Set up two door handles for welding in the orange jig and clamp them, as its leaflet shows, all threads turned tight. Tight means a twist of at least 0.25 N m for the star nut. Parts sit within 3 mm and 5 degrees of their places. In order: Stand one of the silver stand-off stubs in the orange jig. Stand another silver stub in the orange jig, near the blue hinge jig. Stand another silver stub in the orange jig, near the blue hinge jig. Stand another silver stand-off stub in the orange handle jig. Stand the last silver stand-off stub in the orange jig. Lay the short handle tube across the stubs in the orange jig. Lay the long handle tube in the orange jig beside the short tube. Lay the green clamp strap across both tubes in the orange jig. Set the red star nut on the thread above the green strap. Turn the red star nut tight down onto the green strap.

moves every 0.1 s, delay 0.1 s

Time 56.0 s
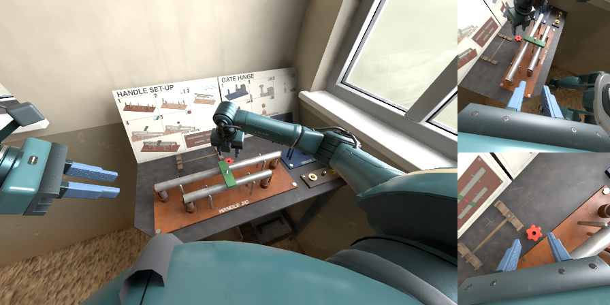C545 R500614361504597524599500483054e568570323 L443567296556576532550500413033e371561227 E480545

R500500500500500500500
hold
hold
hold
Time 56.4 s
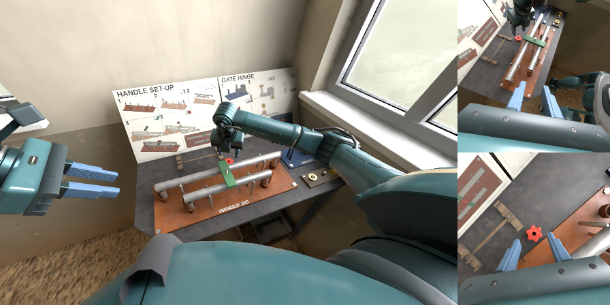C545 R500615362504597524598500482054e568570323 L443567296556576532550500413033e371561227 E480545

R500505501497500501500
R500510501493500502500
R501515502489500502500
R501518503487500502500
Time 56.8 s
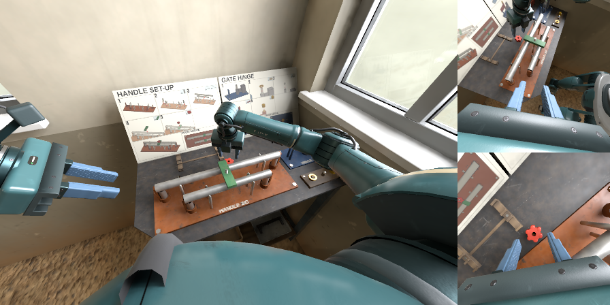C545 R500618362502599517598501482054e568571323 L443567296556576532550500413033e371561227 E480545

R500521502488500502500
R500521501491500502500
R500519501495500501500
R500516501
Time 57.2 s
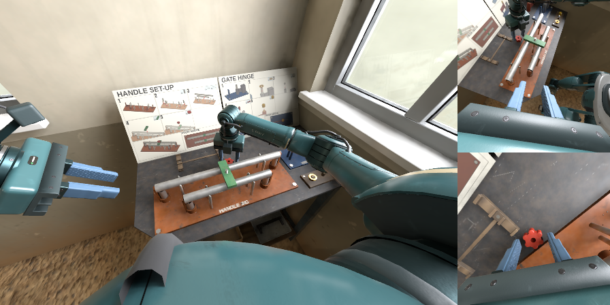C545 R500627363500600500598500482054e564573322 L443568296556576532550500413033e371561227 E480545

R500509500
R501503500
hold
R500500500500500500460
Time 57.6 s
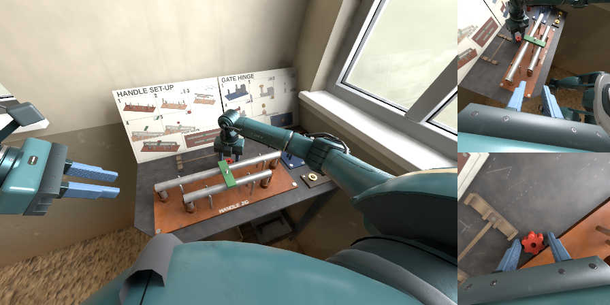C545 R500630363500600500598500483054e564574322 L443567296556576532550500413033e371561227 E480545

R500500500500500500460
R500500500500500500460
R500499501500500500460
R500500501500500500490
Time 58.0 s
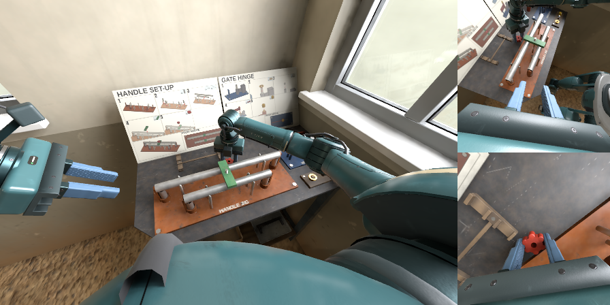C545 R500630363500600500598500483039e564574322 L443567296556576532550500413033e371561227 E480545

R500500500500500500490
R500500499500500500490
hold
hold
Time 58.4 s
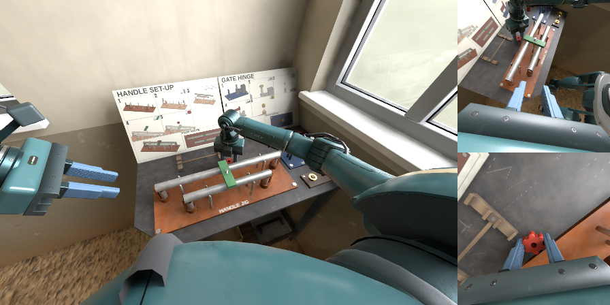C545 R500630363500600500598500483039e564574322 L443567296556576532550500413033e371561227 E480545

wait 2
R500489500500497500500
R500478499500492500500
R499473496500483500500
R498473493500473500500
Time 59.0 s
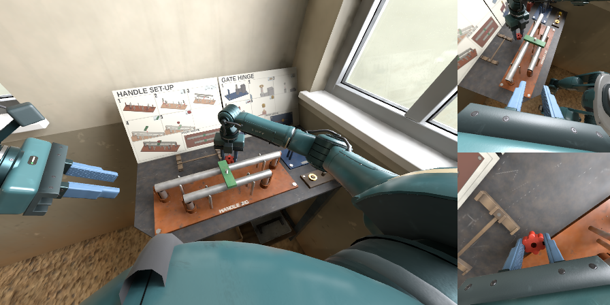C545 R500623362500600500600500496039e565571323 L443567296556576532550500413033e371561227 E480545

R497469491500464500500
R498465489499457499500
R498464489499454499500
R497465489500454500500
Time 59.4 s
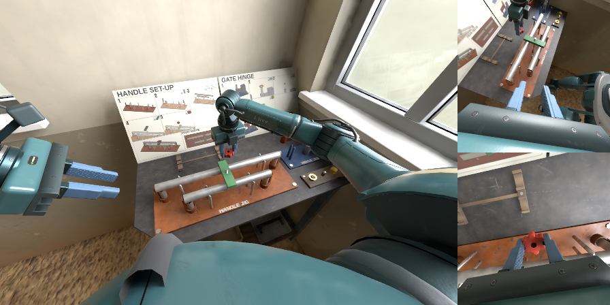C545 R499610358500600500588500547039e566566325 L443567296556576532550500413033e371561227 E480545

R497470489500455500500
R498476489500454500500e502481505
R497483489499453500500e504481504
R497489489499454500500e502486503
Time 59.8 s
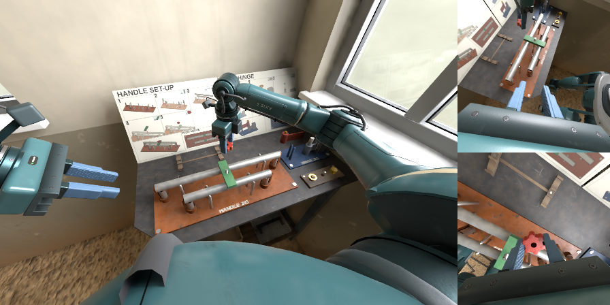C545 R498598354500600500537500593039e568558327 L443568296556576532550500413033e371561227 E480545

R498495489500455500500
R498498490500455500500
R497500490500454500500
R497500490500454500500
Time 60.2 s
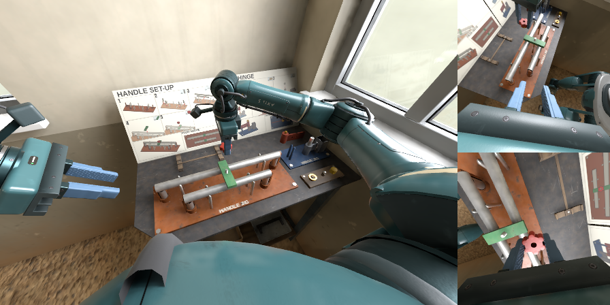C545 R497596349500600500469500595039e569554328 L443568296556576532550500413033e371561227 E480545

R498500489500454500500
R498500489500453500500
R497501489500453499500
R497501490500454499500
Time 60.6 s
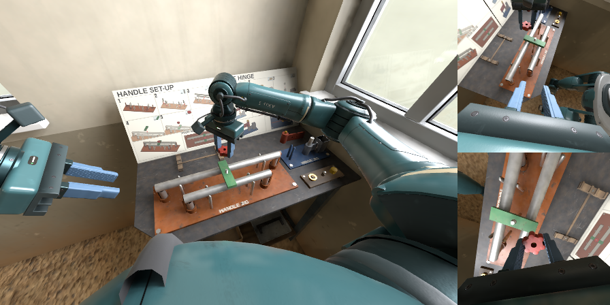C545 R496596344500600500415500552039e569553328 L443568296556576532550500413033e371561227 E480545

R497501490500454500500
R498501489500453500500
R498501489500454500500
R498502490500455500500
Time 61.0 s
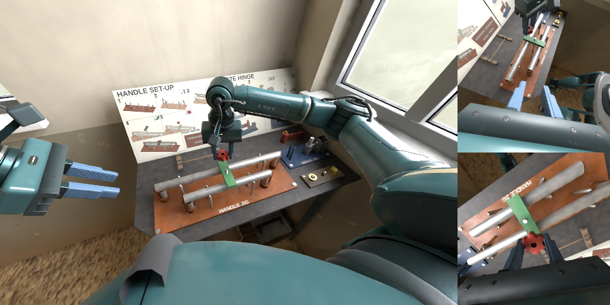C545 R494596339500600500403500476039e569551329 L443568296556576532550500413033e371561227 E480545

R498502490500456500500
R498502491500460500500
R498501493500471500500
R499500496500483500500
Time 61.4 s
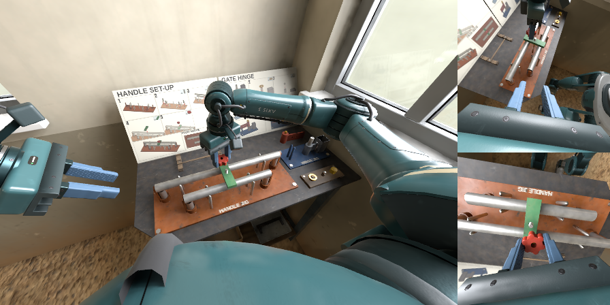C545 R494597336500600500429500430039e569551329 L443568296556576532550500413033e371561227 E480545

R499500498500491500500
R500500499500495500500
hold
R500500500
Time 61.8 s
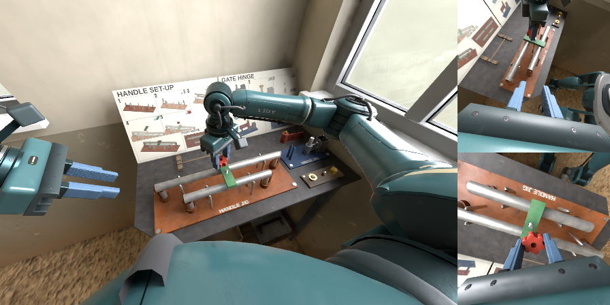C545 R493597335500600500438500421039e569551329 L443568296556576532550500413033e371561227 E480545

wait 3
R505502497
R509503493
R510503492
R509504493
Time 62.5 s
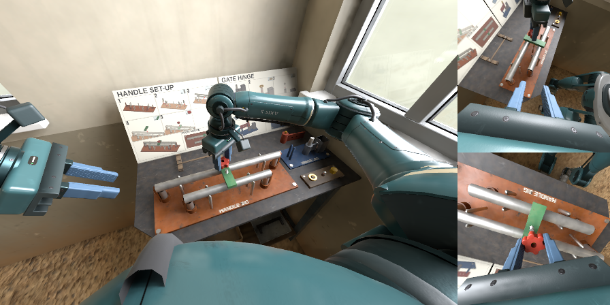C545 R496598333500600501438500421039e572551328 L443568296556576532550500413033e371561227 E480545

R506505496
R503505499
R500505500
R500505500
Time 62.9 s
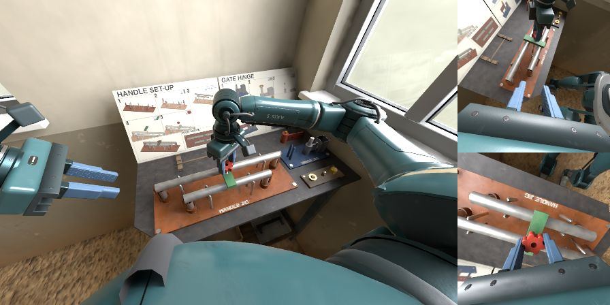C545 R498600332500600500438500421039e574552327 L443568296556576532550500413033e371561227 E480545

R500505500
R500505500
hold
hold
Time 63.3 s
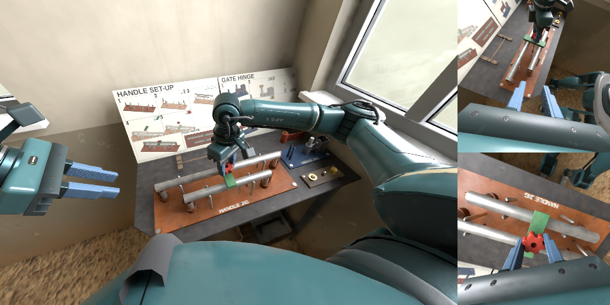C545 R498602332500600500438500421039e574553327 L443568296556576532550500413033e371561227 E480545

R501502500500523500500
R501502500500546500500
R501502500500555500500
R501502500499555500500
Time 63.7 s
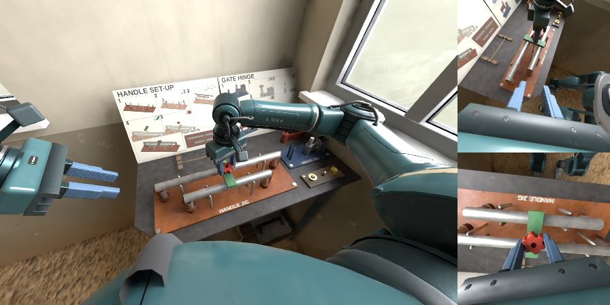C545 R498602332500600501416500446039e574554327 L443568296556576532550500413033e371561227 E480545

R501502500499555500500
R501502500500555500500
R501502500500556500500
R501502500499555500500
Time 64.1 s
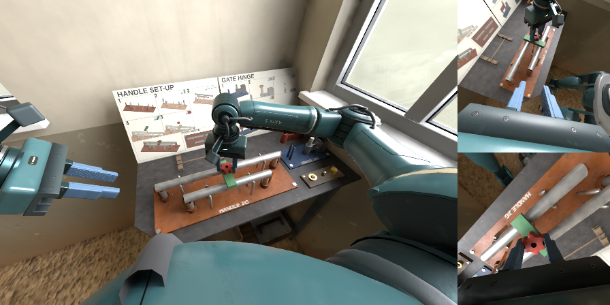C545 R498602332500600500406500535039e573557326 L443568296556576532550500413033e371561227 E480545

R501502500500555500500
R501502500500555500500
R501502500500555501500
R501502500500556501500
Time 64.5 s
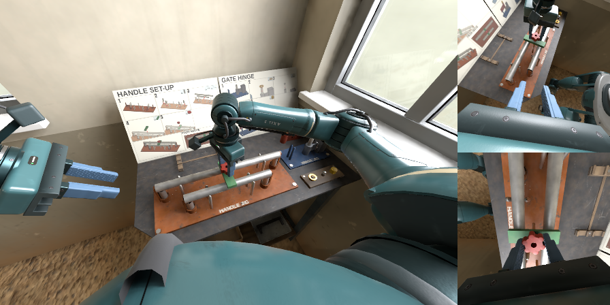C545 R498602332501600500461500592039e572559326 L443568296556576532550500413033e371561227 E480545

R501502499500556500500
R501502499500556500500e504498500
R501502499500555500500
R502502499500556500500
